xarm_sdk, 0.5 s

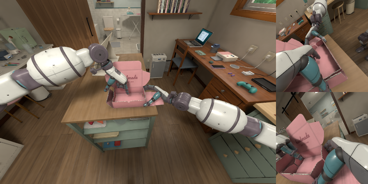R 647 -97 29, 4 91 -42, 100 -4 1, 119, tips 23 -17 149, 30 132 148, 6 132 155. L 656 83 92, 1 26 -97, 3 97 26, 85, tips 21 14 152, 21 -129 153, 9 -54 92. Base. Head -6 46. Camera 219 -9 523, 69 -7 -72, -10 -99 0
right.set_servo_cartesian([646.5, -96.6, 29.1, 178.3, -65.3, 89.3])
right.set_gripper_position(850)
right.move_thumb(22.7, -16.7, 149.2)
right.move_index(29.9, 132.3, 147.8)
right.move_middle(6.0, 132.1, 154.6)
left.set_servo_cartesian([655.5, 82.7, 91.5, 165.1, -0.1, 178.4])
left.set_gripper_position(608)
left.move_thumb(20.9, 14.0, 151.7)
left.move_index(21.4, -128.7, 153.0)
left.move_middle(8.8, -54.2, 92.5)
base.move(0.0, 0.0, 0.0)
head.move(-6.0, 46.0)

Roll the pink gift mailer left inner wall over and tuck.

right.set_servo_cartesian([645.8, -95.0, 27.6, 179.7, -65.4, 88.3])
right.set_gripper_position(810)
right.move_thumb(20.3, -3.9, 151.2)
right.move_index(30.4, 126.8, 150.3)
right.move_middle(5.8, 110.3, 155.9)
left.set_servo_cartesian([655.5, 88.8, 102.8, 166.9, -0.3, 178.4])
left.set_gripper_position(575)
left.move_thumb(21.4, 13.4, 152.6)
left.move_index(21.2, -120.4, 154.5)
left.move_middle(8.8, -54.3, 92.6)
head.move(-6.2, 46.0)
